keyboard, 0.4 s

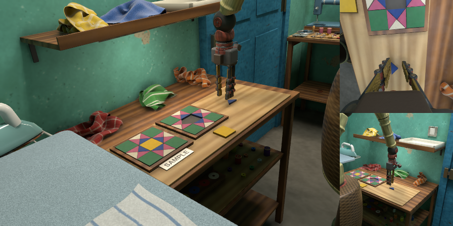R 181 450 1103, -1 100 -1, -70 0 71, 35. Camera 1273, -4 43 90, 100 9 0

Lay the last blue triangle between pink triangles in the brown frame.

> d21 f5 w12
